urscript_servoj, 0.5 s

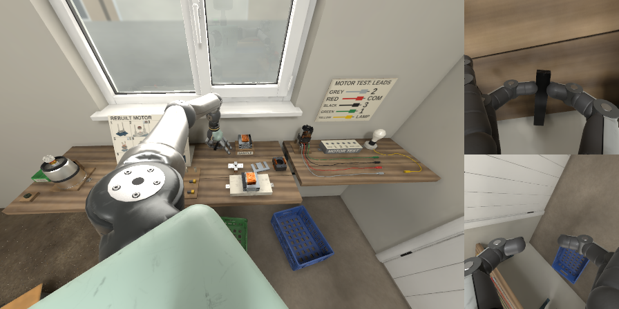R joints 96 83 -110 126 -58 -44 -51, 514 -451 152, 58 -29 -76, -79 0 -61, 38, tips 0 -29 129, 23 103 129, 0 27 131, -23 103 129. L joints 78 63 -97 37 -75 10 15, 476 698 48, -1 1 -100, -63 78 1, 10, tips 0 15 128, 23 -89 140, 0 -13 130, -23 -90 139. Torso joints 734. Base. Head 52 43. Camera 105 66 685, 45 57 -69, 78 -62 0
servoj([1.6722, 1.4443, -1.9202, 2.1954, -1.0170, -0.7743, -0.8921]) # right
rq_move(178) # right
set_thumb([0.000, -0.029, 0.129]) # right
set_index([0.023, 0.103, 0.129]) # right
set_middle([0.000, 0.027, 0.131]) # right
set_ring([-0.023, 0.103, 0.129]) # right
servoj([1.3592, 1.0950, -1.6862, 0.6427, -1.3059, 0.1687, 0.2588]) # left
rq_move(234) # left
set_thumb([0.000, 0.015, 0.128]) # left
set_index([0.023, -0.089, 0.140]) # left
set_middle([0.000, -0.013, 0.130]) # left
set_ring([-0.023, -0.090, 0.139]) # left
set_torso([0.734])
set_base([0.000, 0.000, 0.0000])
set_head([0.9013, 0.7571])

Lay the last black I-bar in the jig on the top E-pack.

servoj([1.6713, 1.4436, -1.9207, 2.1934, -1.0148, -0.7735, -0.8939]) # right
set_thumb([0.000, -0.028, 0.129]) # right
set_index([0.023, 0.102, 0.129]) # right
servoj([1.3798, 1.3656, -1.5505, 1.3103, -1.2554, -0.1322, 0.6477]) # left
rq_move(255) # left
set_thumb([0.000, 0.002, 0.120]) # left
set_index([0.023, -0.086, 0.141]) # left
set_middle([0.000, 0.010, 0.114]) # left
set_ring([-0.023, -0.081, 0.144]) # left
set_base([0.000, 0.000, -0.0005])
